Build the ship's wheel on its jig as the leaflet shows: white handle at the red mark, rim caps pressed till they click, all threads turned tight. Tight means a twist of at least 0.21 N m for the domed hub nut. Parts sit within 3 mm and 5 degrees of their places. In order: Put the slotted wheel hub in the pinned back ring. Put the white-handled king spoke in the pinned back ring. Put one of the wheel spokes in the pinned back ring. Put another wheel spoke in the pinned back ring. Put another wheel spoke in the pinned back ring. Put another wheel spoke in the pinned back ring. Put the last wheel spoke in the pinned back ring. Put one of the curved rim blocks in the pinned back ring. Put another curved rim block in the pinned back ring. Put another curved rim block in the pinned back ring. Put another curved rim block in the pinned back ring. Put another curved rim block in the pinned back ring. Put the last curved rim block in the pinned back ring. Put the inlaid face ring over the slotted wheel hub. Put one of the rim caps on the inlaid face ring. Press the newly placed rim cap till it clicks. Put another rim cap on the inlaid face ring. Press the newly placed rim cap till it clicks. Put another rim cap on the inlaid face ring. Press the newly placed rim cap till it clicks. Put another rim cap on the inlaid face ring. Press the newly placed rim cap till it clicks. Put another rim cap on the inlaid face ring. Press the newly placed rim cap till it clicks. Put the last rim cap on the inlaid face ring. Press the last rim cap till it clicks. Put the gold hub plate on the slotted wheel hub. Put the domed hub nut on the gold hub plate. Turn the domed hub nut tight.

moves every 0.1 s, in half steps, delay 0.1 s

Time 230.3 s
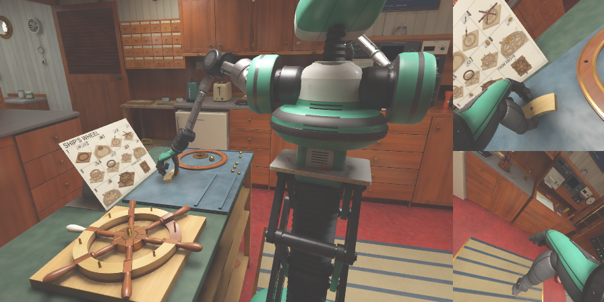C520 R636523593499600500542500591096t515488623i521606624m504606625r487607622l472604602e655521505 L431632543500600500597500476042t515482624i524425625m507424625r490460566l478461560e491510544

L500510500
hold
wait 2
Lt500495500i500505500m499505500
hold
Lm500505500
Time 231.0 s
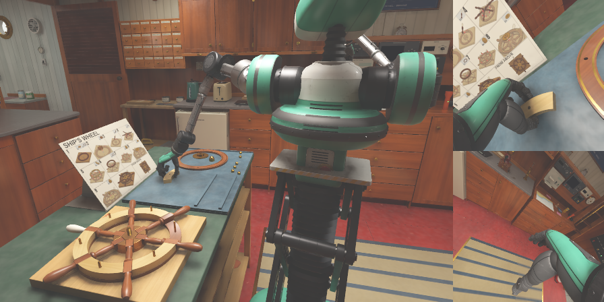C520 R636523593499600500542500591096t515488623i521606624m504606625r487607622l472604602e655521505 L431634543500600501597500476041t515481624i524426625m507425625r490460566l478461560e490512544

Lt500496500i500504500m500505500
Lt500496500i500504500m500505500
Lt500501500i500502500m500501500
Lt500493499i499502500m500503499l500500499
Lt501485497i499505499m500506498r500500497l500500497
Lt502480495i499508498m500508497l501500497
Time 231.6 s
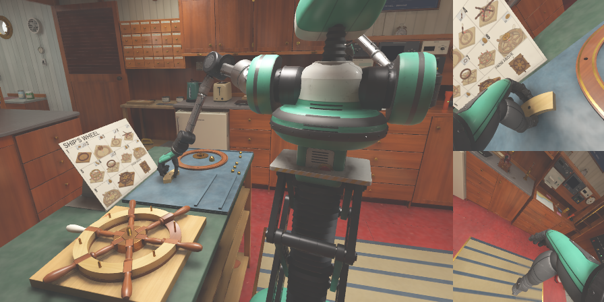C520 R636523593499600500542500591096t515488623i521606624m504606625r487607622l472604602e655521505 L431634543500600501597500476032t515478625i524431625m506431626r490460566l478461559e490512544

Lm500509497r500500497
Lt501481495i499510497m499511496r500500497l501499498
Ll501500498
Lr500500497l500500498
Lr500500497l500500498
hold
